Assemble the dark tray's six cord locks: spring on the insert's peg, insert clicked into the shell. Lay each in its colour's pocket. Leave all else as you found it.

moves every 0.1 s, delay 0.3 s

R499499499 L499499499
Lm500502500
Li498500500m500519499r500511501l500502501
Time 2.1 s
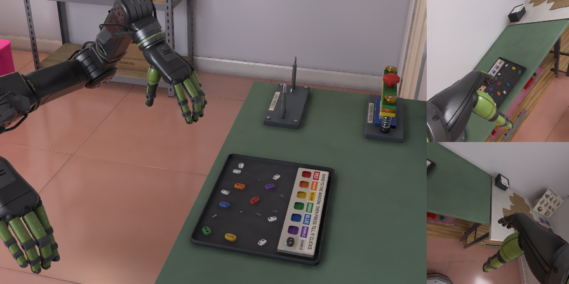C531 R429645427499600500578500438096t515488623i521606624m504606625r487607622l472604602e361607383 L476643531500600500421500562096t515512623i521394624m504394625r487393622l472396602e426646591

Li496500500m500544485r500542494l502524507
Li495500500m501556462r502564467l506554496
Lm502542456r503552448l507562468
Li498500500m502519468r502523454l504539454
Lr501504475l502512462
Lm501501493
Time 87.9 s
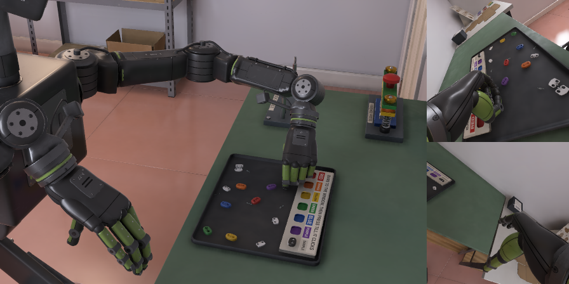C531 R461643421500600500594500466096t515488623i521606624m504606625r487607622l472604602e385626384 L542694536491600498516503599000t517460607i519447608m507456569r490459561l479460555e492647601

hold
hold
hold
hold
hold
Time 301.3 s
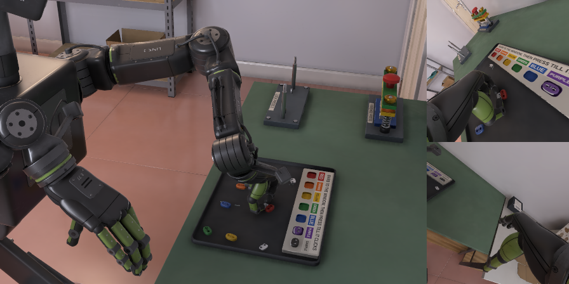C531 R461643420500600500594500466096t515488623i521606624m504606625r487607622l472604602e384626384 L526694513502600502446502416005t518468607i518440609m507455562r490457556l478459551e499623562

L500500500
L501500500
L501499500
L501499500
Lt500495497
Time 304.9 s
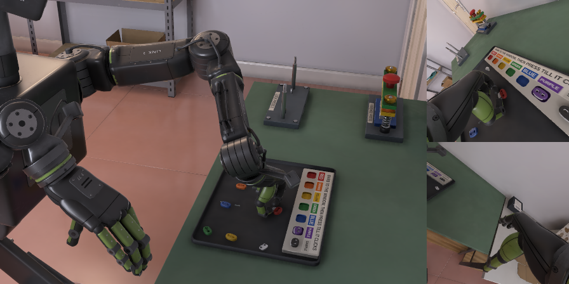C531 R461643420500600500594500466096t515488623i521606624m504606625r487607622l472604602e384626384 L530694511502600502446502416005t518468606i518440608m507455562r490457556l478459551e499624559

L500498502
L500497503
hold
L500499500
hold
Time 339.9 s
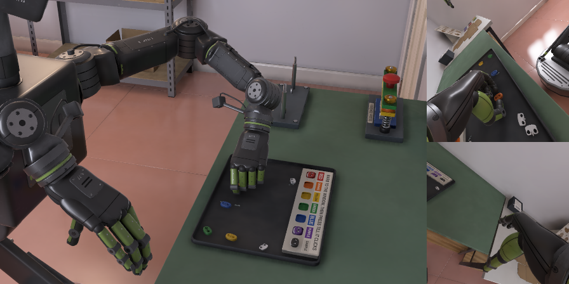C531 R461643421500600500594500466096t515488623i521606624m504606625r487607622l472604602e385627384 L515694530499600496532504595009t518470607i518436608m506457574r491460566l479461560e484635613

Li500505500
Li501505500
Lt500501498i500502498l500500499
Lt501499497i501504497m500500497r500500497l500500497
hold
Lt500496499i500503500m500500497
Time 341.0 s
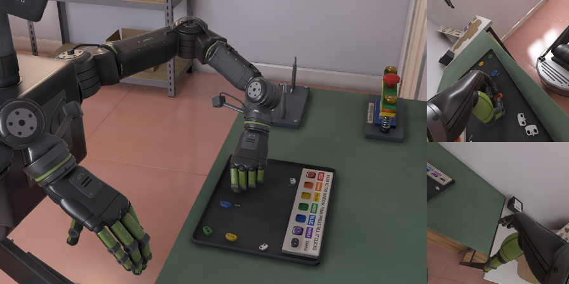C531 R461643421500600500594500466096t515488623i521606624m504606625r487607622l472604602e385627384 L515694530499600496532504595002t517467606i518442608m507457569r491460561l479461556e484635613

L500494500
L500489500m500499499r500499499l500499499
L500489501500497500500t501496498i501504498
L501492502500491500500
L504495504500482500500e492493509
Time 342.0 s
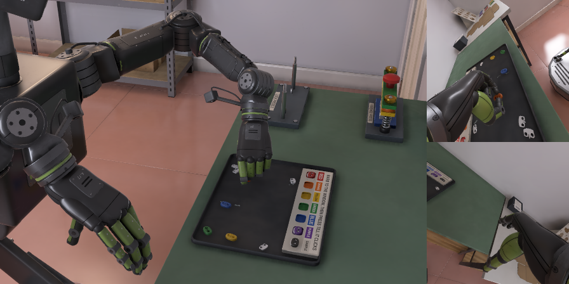C531 R461643421500600500594500466096t515488623i521606624m504606625r487607622l472604602e384626384 L518689532500600497496503600002t518466606i519442608m507456566r490458559l478459553e479632619

L508498505499467500500
L508499505500467500500e498494501
L509500505500467500500e502494497
L509502505500467500500e505494494
L509503505500467501500
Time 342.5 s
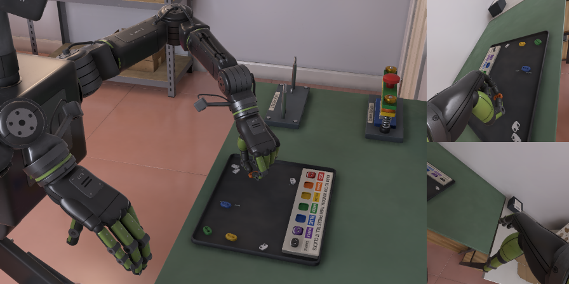C531 R461643421500600500594500466096t515488623i521606624m504606625r487607622l472604602e384626384 L523688535501600497439503579002t518466606i519442608m507456566r490458559l478459553e475629623

L509503505500466500500
L508503504500470500500
L506502503500478500500
L503501502500487500500
L501500501500494500500
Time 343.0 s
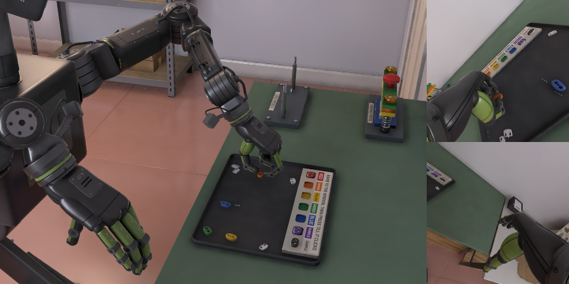C531 R461643421500600500594500466096t515488623i521606624m504606625r487607622l472604602e384626384 L528690537502600498405502531002t518466606i519442608m507456566r490458559l478459553e480627618

hold
hold
hold
L499503500
L500507501500500499500
L500508501
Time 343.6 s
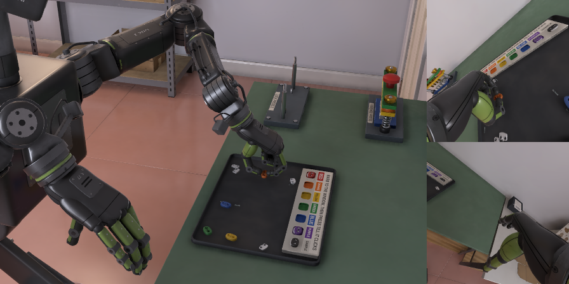C531 R461643421500600500594500466096t515488623i521606624m504606625r487607622l472604602e384626384 L529690538502600499402502519002t518466606i519442608m507456566r490458559l478459553e481627615

L499505501
L499503500
L499502500
L500501500
hold
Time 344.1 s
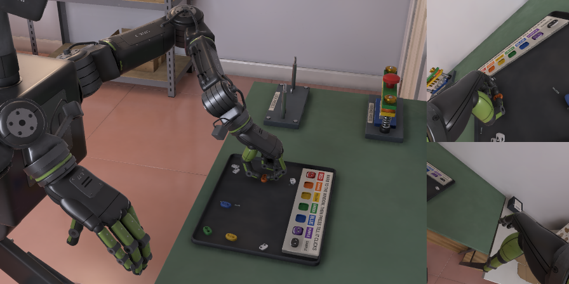C531 R461643421500600500594500466096t515488623i521606624m504606625r487607622l472604602e384626384 L529693538503600499402503519002t518466606i519442608m507456566r490458559l478459553e482629615

hold
Lt500497499
Lt500499500i500501500
Lt500501500i500499500
Lt500504501i499496500
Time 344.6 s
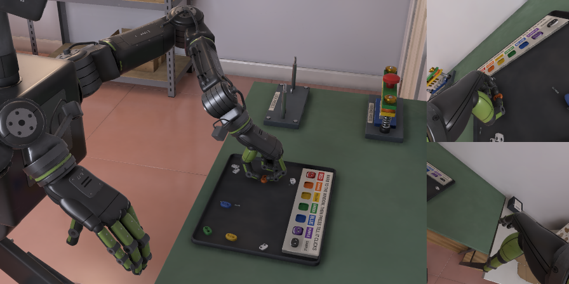C531 R461643421500600500594500466096t515488623i521606624m504606625r487607622l472604602e384626384 L529694538503600499402503519002t518466606i519442608m507456566r490458559l478459553e482629615

Lt500506501i499494500
Lt500503500i499494500m500500502r500500501l500501501
Lm500501505r500501504l501502503
Lm500500506r500501505l501501504
Lm500500506r500501505l500500503
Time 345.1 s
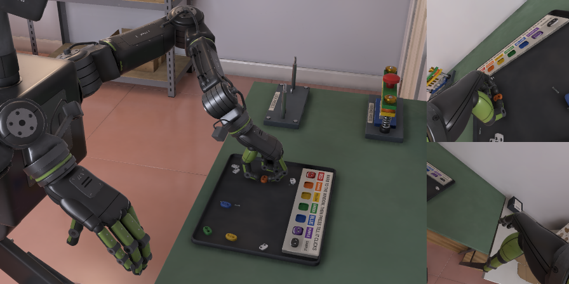C531 R461643421500600500594500466096t515488623i521606624m504606625r487607622l472604602e384626384 L529694538503600499402503519010t518471607i518437608m507456566r490458559l478459553e482629615

Lr500501503l500500502
Lr500500502l500500502
hold
Lm500500501r500500501
Ll501501501
L499498501
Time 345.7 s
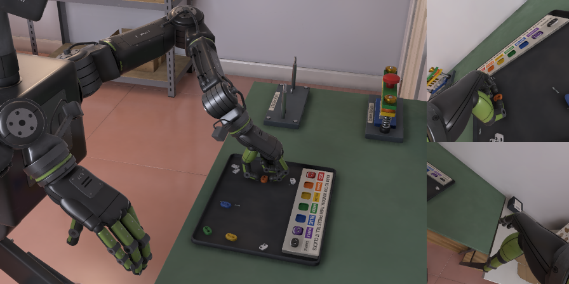C531 R461643421500600500594500466096t515488623i521606624m504606625r487607622l472604602e384626384 L529694538503600499402503519010t518471607i518435608m507456574r490460566l478460559e482629615

L499496501
L500493500
L500492500
L503493499500506500500e498495501
L506494499500513500500t500495500i501505500
L511494498500521500500
L514494497500529500500i501505500
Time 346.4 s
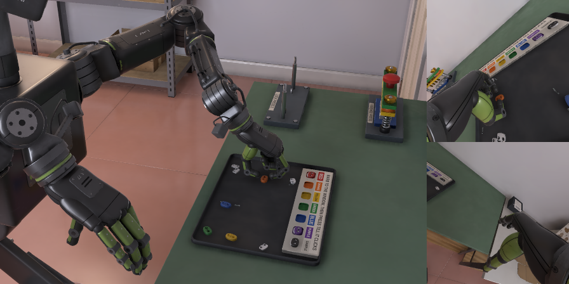C531 R461643421500600500594500466096t515488623i521606624m504606625r487607622l472604602e384626384 L529691538503600499402503520010t518471607i518435608m507456574r490460566l479461560e481627616

L516495497500532500500i500505500
L517496497500532500500
L517499497500532499500t500499500
L517501497500531499500t500498500
L517503497501532499500t500501499i500501499
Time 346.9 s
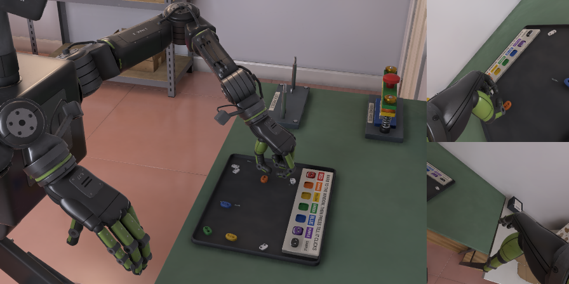C531 R461643421500600500594500466096t515488623i521606624m504606625r487607622l472604602e384626384 L536689536501600498422502562001t518466607i518442608m507456574r490460566l479461560e480628617

L516505496501532499500t500498498i501504498m500500499r500500499l500500499
L512505496500527500500t500500499i500501499m499500500r500499500l500499500
L507503497499519500500t500496498i500504498m500500498r500500498l500500499
L503501499499510499500t501493497i501505497m500500497r500500497l500500497
Lt500500501i500499501m500500501r500500501l500500501
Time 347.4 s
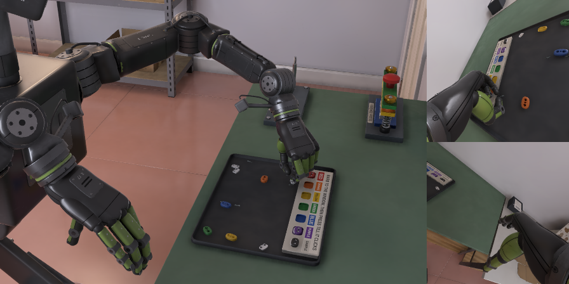C531 R461643421500600500594500466096t515488623i521606624m504606625r487607622l472604602e384626384 L546691534501600497468503595000t518464605i519445607m507456574r490460566l479461559e487634609

Lt499501502i499496502r500500502
Lr500500502l500500502
hold
hold
hold
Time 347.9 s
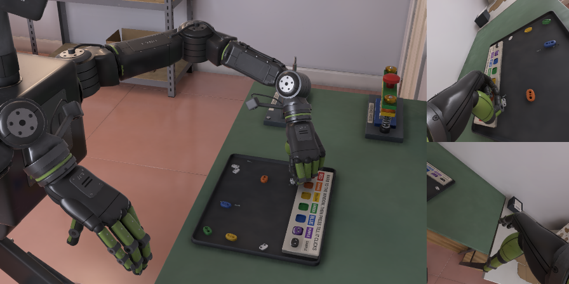C531 R461643421500600500594500466096t515488623i521606624m504606625r487607622l472604602e384626384 L547691534501600496481504598000t518462606i519445607m506456574r490460566l479461560e488635607

L492501499
L486503497499500501500
L489504498
L496504500
L499504500
L500502500
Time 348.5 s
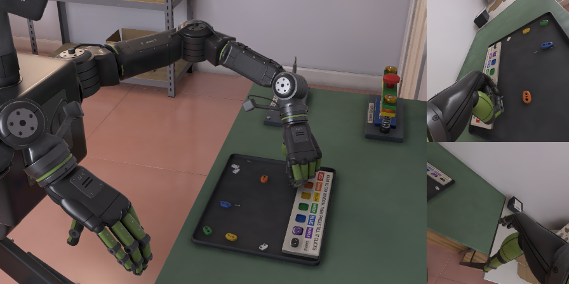C531 R461643421500600500594500466096t515488623i521606624m504606625r487607622l472604602e384626384 L544693533500600495481504598000t517462606i519444607m506456574r490460566l478461560e487636609

hold
L499499500
hold
hold
hold
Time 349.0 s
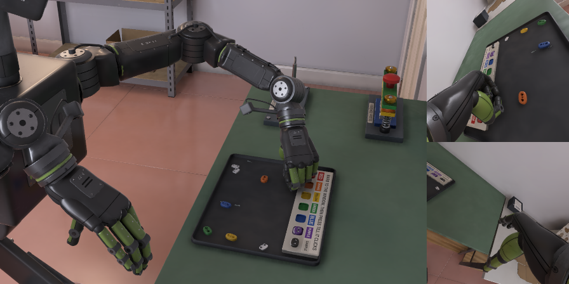C531 R461643421500600500594500466096t515488623i521606624m504606625r487607622l472604602e384626384 L543694533500600495481505598000t517462606i519444607m506456574r490460566l478461560e487636609

L500498501
L500497501
L500498500
L499500500
hold
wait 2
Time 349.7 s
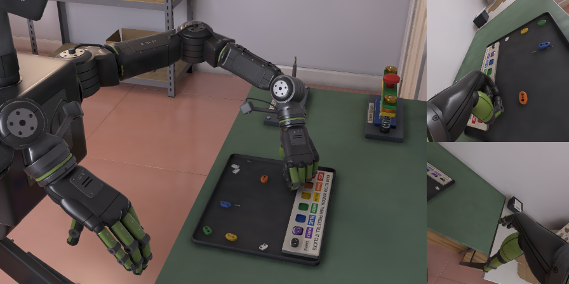C531 R461643421500600500594500466096t515488623i521606624m504606625r487607622l472604602e384626384 L543694533500600495481505598000t517462606i519444607m506456574r490460566l478461560e487636609

Lt500495500i500504500
hold
Li500505500
Lt500500499i500501499
Lt501499498i501502498m500500497r500499498l501500498
Lt501497498i501503498r500500497
Lm500500497r500500497l501500497
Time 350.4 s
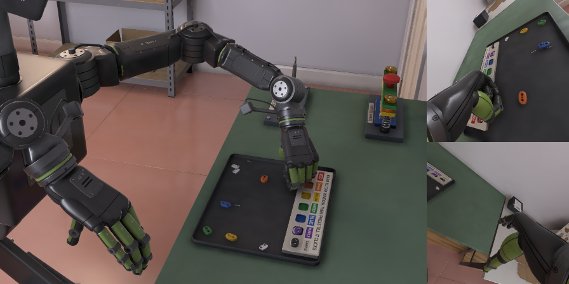C531 R461643421500600500594500466096t515488623i521606624m504606625r487607622l472604602e384626384 L543694533500600495481505598000t517460607i519446608m506456574r490460566l478461560e487636609

Lm500500497r500500497
L499497500m500500497l500499498
L500494500
L500490500r500499499l500499499
L502489501t500499500i500501500
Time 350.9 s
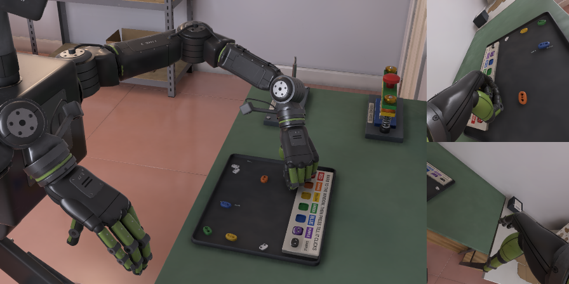C531 R461643421500600500594500466096t515488623i521606624m504606625r487607622l472604602e384626384 L543694533500600495481505598000t518459606i519447607m506456570r490460562l479461556e487636609

L507490503501500500500t500501500i499499500m500500502r500500502l500500501
L508493503t500503500i499497500r500501503
Lt500504500i499497500m500500502r500502503l500500502
L500499501m500500502r500500502l500500502
Lm500500502r500500502
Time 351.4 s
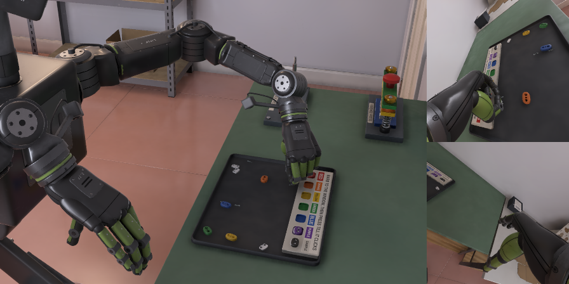C531 R461643421500600500594500466096t515488623i521606624m504606625r487607622l472604602e384626384 L546690533500600496481504598000t517459606i519446608m506456570r490459562l479460556e488635608

Li500499500m500500502
Lm500500502l500501501
Lm500500502
hold
Ll501500501
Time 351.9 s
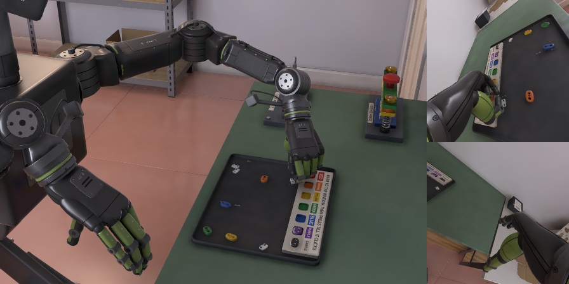C531 R461643421500600500594500466096t515488623i521606624m504606625r487607622l472604602e384626384 L546690534500600496481504598000t517463606i519443608m507456573r490460566l478460558e488635608

hold
hold
hold
hold
L494504497499501499500
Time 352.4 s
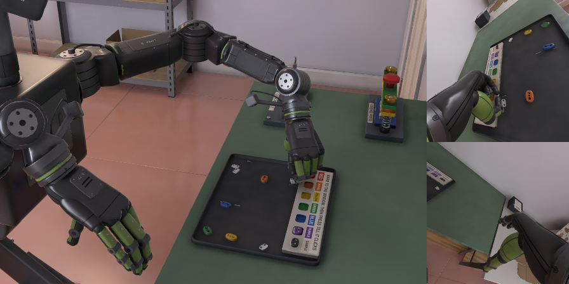C531 R461643421500600500594500466096t515488623i521606624m504606625r487607622l472604602e384626384 L546690534500600496481504598000t517463606i519443608m507457574r490460566l479461559e488635608

L490509495499502499500
L492509497
L497506499
L499504500
L499502500
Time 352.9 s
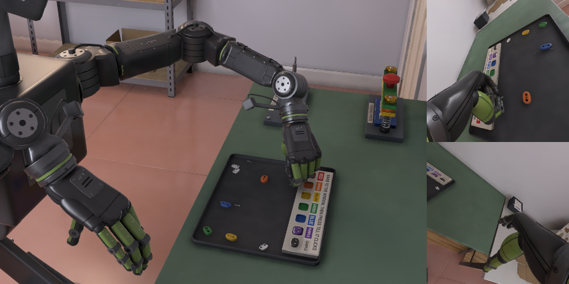C531 R461643421500600500594500466096t515488623i521606624m504606625r487607622l472604602e384626384 L544693532501600495482505598000t517463606i519443608m507457574r491460566l479461560e488636609

L499500500
hold
hold
hold
L499498500
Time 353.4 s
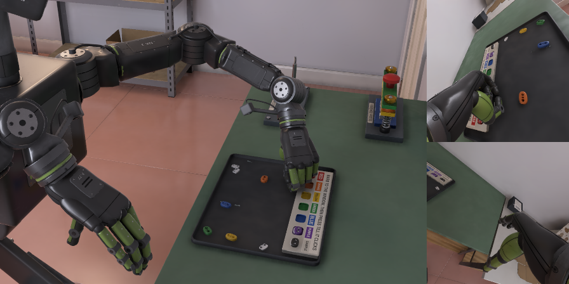C531 R461643421500600500594500466096t515488623i521606624m504606625r487607622l472604602e384626384 L544694532500600495482505598000t517463606i519443608m507457574r491460566l479461560e488637609

L499497500
L500498500
L500500500
hold
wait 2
Lt500496500i500505500
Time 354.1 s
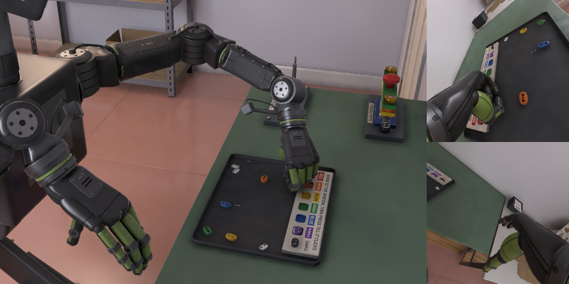C531 R461643421500600500594500466096t515488623i521606624m504606625r487607622l472604602e384626384 L544694532500600495482505598000t517463606i519443608m507457574r491460566l479461560e488637608

hold
Lt500496500i501505500
Lt500497501
Lt500499499i500502499
Li500502498m500500497r500499498l500500498
Lt501498498i501504498r500500497
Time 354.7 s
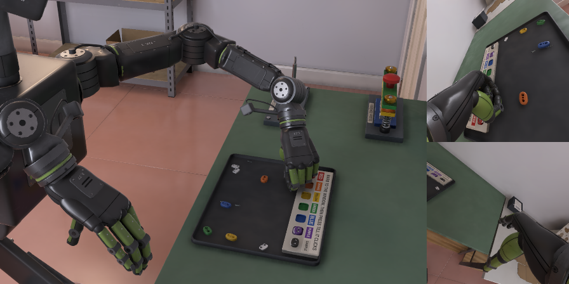C531 R461643421500600500594500466096t515488623i521606624m504606625r487607622l472604602e384626384 L544694532501600495482505598000t517460607i519447608m507457574r491460566l479461560e488637608

Lm500500497l500500497
Lm500500497r499500497
hold
Lm500500498l500499498
hold
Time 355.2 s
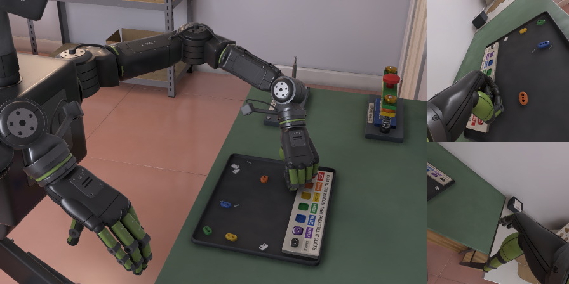C531 R461643421500600500594500466096t515488623i521606624m504606625r487607622l472604602e384626384 L544694532500600495482505598000t518461607i520448608m507456571r491460563l479461557e488637608

L499497501
L499494501
L499490500
L499490500
hold
